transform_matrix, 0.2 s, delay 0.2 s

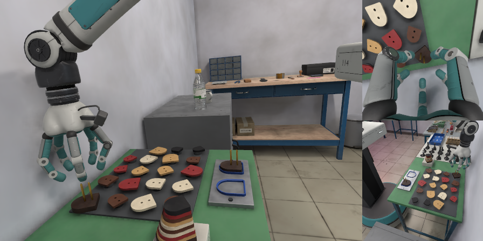R 749 124 100, -1 0 -100, 93 36 -1, 66, tips 0 -41 146, 39 -13 146, 24 33 146, -25 33 147, -39 -12 146. Base. Camera 417 496 303, 23 -94 -26, -97 -21 -9
matrix: -0.357 0.934 -0.014 0.749 0.934 0.357 -0.001 0.124 0.004 -0.014 -1.000 0.100; gripper: 0.066; thumb: 0.000 -0.041 0.146; index: 0.039 -0.013 0.146; middle: 0.024 0.033 0.146; ring: -0.025 0.033 0.147; little: -0.039 -0.012 0.146
base: 0.000 0.000 0.000

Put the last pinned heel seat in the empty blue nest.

matrix: -0.360 0.933 0.002 0.753 0.933 0.360 -0.002 0.126 -0.003 0.001 -1.000 0.050; middle: 0.024 0.034 0.146; ring: -0.025 0.034 0.147; little: -0.038 -0.012 0.146
